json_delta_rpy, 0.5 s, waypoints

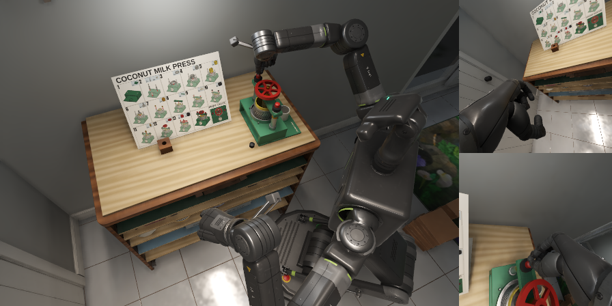R 521 -275 241, 2 0 -100, 14 -99 0, 0, tips 16 45 123, 24 51 126, 6 51 124, -10 40 63, -21 40 57. L 371 371 253, 0 0 -100, -98 18 0, 21, tips 17 -22 107, 17 -72 108, 6 -43 74, -10 -40 66, -22 -39 60. Base. Camera 256 575 977, 23 -51 -83, -90 -43 1

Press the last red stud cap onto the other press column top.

{"right": {"position": {"x": -1.8, "y": -4.4, "z": -19.9}, "rotation": {"roll": -0.3, "pitch": 1.0, "yaw": -0.1}, "thumb": {"thumb_x": 0.2, "thumb_y": 10.3, "thumb_z": -5.1}, "index": {"index_x": -1.9, "index_y": -6.9, "index_z": -3.0}, "middle": {"middle_x": 0.0, "middle_y": -3.4, "middle_z": -1.7}, "ring": {"ring_x": 0.1, "ring_y": 0.9, "ring_z": -5.3}, "little": {"little_x": -0.1, "little_y": 0.4, "little_z": -3.2}}, "left": {"position": {"x": 0.0, "y": -1.3, "z": 0.7}, "rotation": {"roll": 0.1, "pitch": 0.1, "yaw": 0.0}, "grip": 0.22, "index": {"index_x": 0.3, "index_y": -0.2, "index_z": 0.1}, "middle": {"middle_x": 0.0, "middle_y": 0.0, "middle_z": 0.1}, "ring": {"ring_x": -0.1, "ring_y": 0.0, "ring_z": -0.1}, "little": {"little_x": 0.3, "little_y": 0.0, "little_z": 0.1}}, "base": {"forward": 0.1, "left": 0.1, "turn_left": 0.0}}
